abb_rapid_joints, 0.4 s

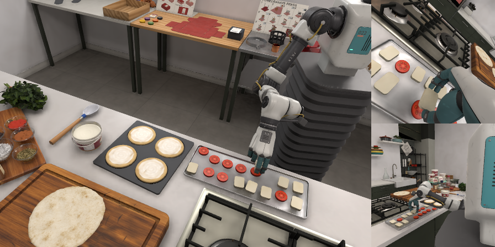R joints 10 26 104 15 -78 20, 489 -382 65, 0 0 -100, 97 -26 0, 42, tips 15 17 125, 23 74 125, 6 74 125, -10 41 61, -21 40 55. Torso joints 449. Base. Camera 1131 -634 758, -77 -3 -64, -10 99 6
MoveAbsJ [10.3,26.0,104.3,14.7,-78.3,20.4], vmax, fine, tool0;
g_MoveTo 42.1;
Set_thumb [14.7,17.1,124.7];
Set_index [23.5,74.1,125.2];
Set_middle [6.3,74.5,124.8];
Set_ring [-9.8,40.8,60.8];
Set_little [-21.3,40.1,55.3];
Set_torso [448.9];
Set_base [0.0,0.0,0.0];

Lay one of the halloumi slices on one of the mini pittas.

MoveAbsJ [2.1,46.3,101.0,30.0,-66.8,28.7], vmax, fine, tool0;
g_MoveTo 26.3;
Set_thumb [15.3,21.7,124.1];
Set_index [23.1,72.0,124.8];
Set_middle [6.3,72.8,124.4];
Set_ring [-9.9,40.7,60.9];
Set_little [-20.8,39.8,55.7];
Set_base [0.0,-0.1,0.0];
